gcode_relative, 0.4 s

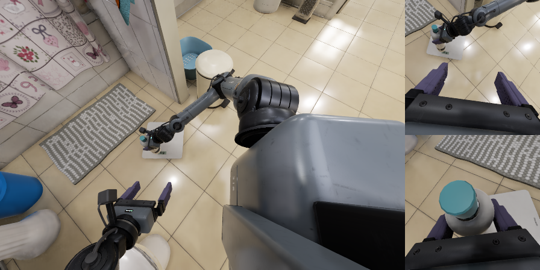R 521 -272 244, 71 6 -71, 9 -100 0, 68. L 319 -41 570, -4 -64 -77, -99 -7 11, 94. Base. Camera 166 -56 1014, 4 -36 -93, -100 -10 0

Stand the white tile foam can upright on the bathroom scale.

T1 G91 G1 X-2.5 Y-23.9 Z-2.2 A0.0 B0.0 C0.0 S58.6
